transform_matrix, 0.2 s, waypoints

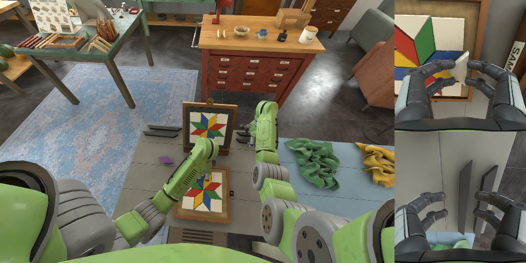R 578 -264 48, -1 0 -100, 100 7 -1, 48, tips 19 -32 130, 18 32 130, -18 32 131, -18 -32 131. L 366 -3 48, 0 1 -100, 100 1 0, 18, tips 19 18 131, 18 -16 131, -18 -16 130, -18 17 131. Base. Camera 105 5 802, 55 5 -83, 9 -100 0
right matrix: -0.072 0.997 -0.012 0.578 0.997 0.072 0.004 -0.264 0.004 -0.011 -1.000 0.048; gripper: 0.048; thumb: 0.019 -0.032 0.130; index: 0.018 0.032 0.130; middle: -0.018 0.032 0.131; ring: -0.018 -0.032 0.131
left matrix: -0.009 1.000 0.002 0.366 1.000 0.009 0.009 -0.003 0.009 0.002 -1.000 0.048; gripper: 0.018; thumb: 0.019 0.018 0.131; index: 0.018 -0.016 0.131; middle: -0.018 -0.016 0.130; ring: -0.018 0.017 0.131
base: 0.000 0.000 0.000

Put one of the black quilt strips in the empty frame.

right matrix: -0.011 1.000 -0.004 0.586 1.000 0.011 0.006 -0.263 0.006 -0.004 -1.000 0.048; thumb: 0.019 -0.032 0.132; index: 0.018 0.032 0.131; middle: -0.018 0.031 0.131
left matrix: -0.008 1.000 0.001 0.362 1.000 0.008 0.003 -0.008 0.003 0.001 -1.000 0.048; gripper: 0.003; thumb: 0.019 0.013 0.128; index: 0.018 -0.007 0.126; middle: -0.018 -0.008 0.127; ring: -0.018 0.007 0.126
base: 0.000 0.000 0.001
